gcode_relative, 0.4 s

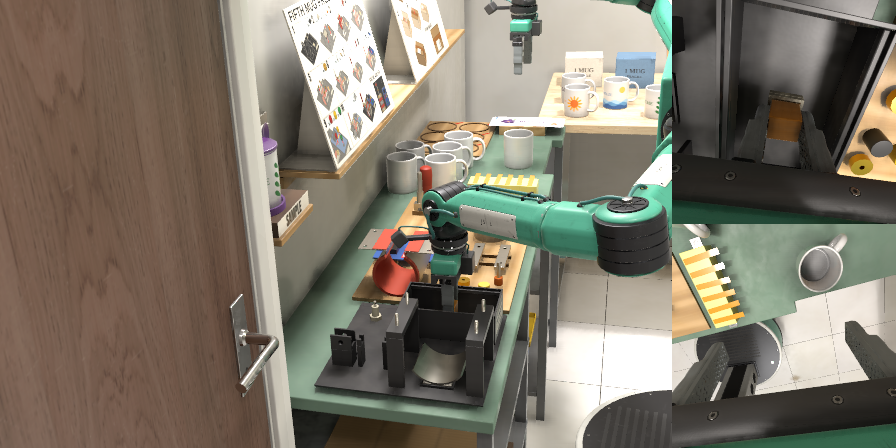R 517 -397 307, 0 0 -100, 0 -100 0, 110. L 473 470 53, 0 0 -100, 9 -100 0, 27. Base. Camera 69 1851 849, 38 -84 -39, -92 -38 -7

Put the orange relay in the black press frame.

T2 G91 G1 X-0.2 Y0.3 Z-3.9 A0.0 B0.0 C0.0 S0.0
